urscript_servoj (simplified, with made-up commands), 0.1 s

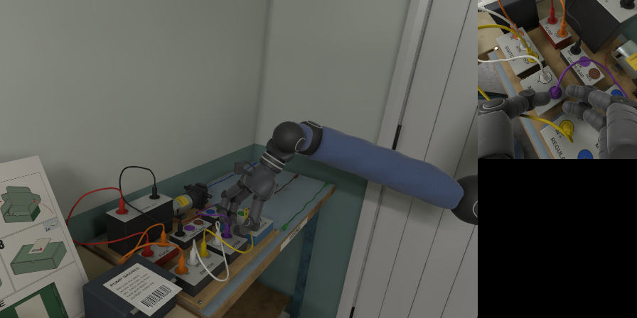R joints 16 -1 7 91 -64 -73 118, 842 -135 882, 43 26 -86, 51 -86 0, 21, tips 0 -22 159, 15 23 161, -15 20 160. Torso joints 932. Base. Camera 742 553 1304, 13 -94 -33, -98 -16 8
servoj([0.2819, -0.0166, 0.1187, 1.5921, -1.1096, -1.2795, 2.0585])
rq_move(220)
set_thumb([0.000, -0.022, 0.159])
set_index([0.015, 0.023, 0.161])
set_middle([-0.015, 0.020, 0.160])
set_torso([0.932])
set_base([0.000, 0.000, 0.0000])

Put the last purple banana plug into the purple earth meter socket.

servoj([0.2860, -0.0532, 0.1746, 1.6168, -1.1927, -1.3208, 2.0851])
rq_move(221)
set_index([0.015, 0.021, 0.160])
set_base([0.000, 0.000, 0.0003])
